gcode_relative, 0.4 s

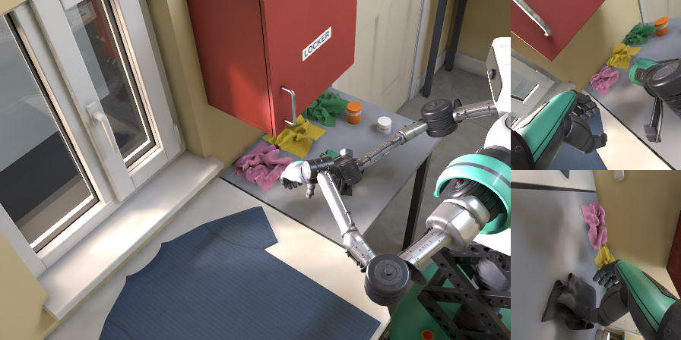R 526 87 830, 7 -63 -78, 99 11 0, 53, tips 15 13 124, 21 81 125, 4 81 125, -13 82 122, -28 84 109. L 494 303 969, 0 0 -100, -94 34 0, 40, tips 15 -20 124, 21 -74 125, 4 -75 125, -13 -75 122, -28 -77 109. Base. Camera -141 1103 2169, 49 -47 -73, -76 -64 -9

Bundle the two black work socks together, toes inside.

T1 G91 G1 X0.2 Y-20.9 Z25.3 A7.5 B1.3 C1.5 S63.1
T1 M100 (thumb) -0.1 -4.0 0.0
T1 M100 (index) 0.1 4.4 0.0
T1 M100 (middle) 0.0 4.5 0.0
T1 M100 (ring) 0.0 4.1 0.0
T1 M100 (little) -0.2 3.6 0.0
T2 G91 G1 X0.0 Y0.0 Z0.0 A0.0 B0.0 C0.0 S40.0
